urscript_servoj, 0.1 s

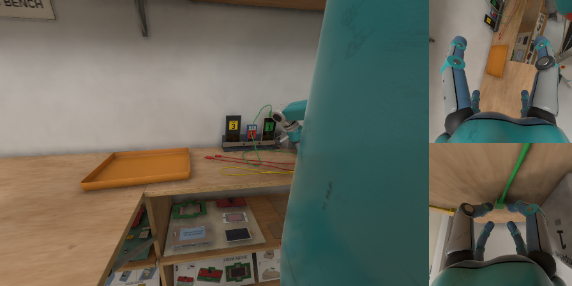R joints -13 70 9 61 41 -98 76, 93 -821 28, -58 -27 -76, -19 -87 46, 38, tips 0 -26 123, 25 0 123, 0 26 124, -26 0 123. L joints 73 45 -20 122 -77 76 -89, 343 41 443, 6 -83 -55, -100 -2 -9, 126, tips 0 73 123, 73 0 123, 0 -73 123, -73 0 123. Torso joints 467. Base. Head -57 20. Camera 126 -78 281, 51 -79 -34, -84 -54 0
servoj([-0.2225, 1.2301, 0.1590, 1.0594, 0.7225, -1.7086, 1.3323]) # right
rq_move(177) # right
set_thumb([0.000, -0.026, 0.123]) # right
set_index([0.025, 0.000, 0.123]) # right
set_middle([0.000, 0.026, 0.124]) # right
set_ring([-0.026, 0.000, 0.123]) # right
servoj([1.2703, 0.7834, -0.3506, 2.1227, -1.3451, 1.3326, -1.5541]) # left
rq_move(0) # left
set_thumb([0.000, 0.073, 0.123]) # left
set_index([0.073, 0.000, 0.123]) # left
set_middle([0.000, -0.073, 0.123]) # left
set_ring([-0.073, 0.000, 0.123]) # left
set_torso([0.467])
set_base([0.000, 0.000, 0.0000])
set_head([-1.0007, 0.3499])

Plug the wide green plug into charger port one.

servoj([-0.2048, 1.2181, 0.1432, 1.0391, 0.7103, -1.6951, 1.3325]) # right
rq_move(178) # right
set_thumb([0.000, -0.026, 0.124]) # right
set_base([0.000, 0.000, 0.0001])
